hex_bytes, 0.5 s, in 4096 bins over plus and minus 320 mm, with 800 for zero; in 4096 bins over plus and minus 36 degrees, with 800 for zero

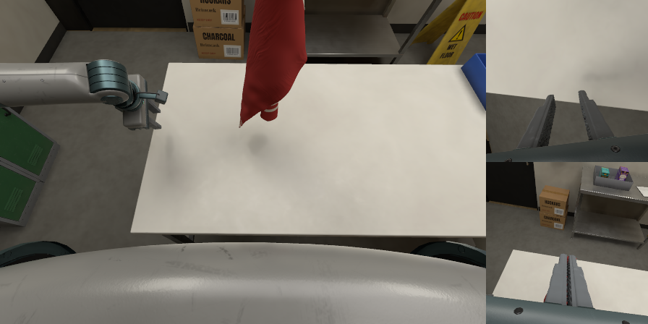R 58 66 448, -1 64 77, 100 0 2, 3. L -273 579 447, -1 93 37, 9 37 -93, 40. Base. Head 0 63. Camera 1472, 0 89 45, 100 0 0

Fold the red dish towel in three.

7D07E47C8A5B7F05FDF568787CB7066CEB607C5A95800800800800800
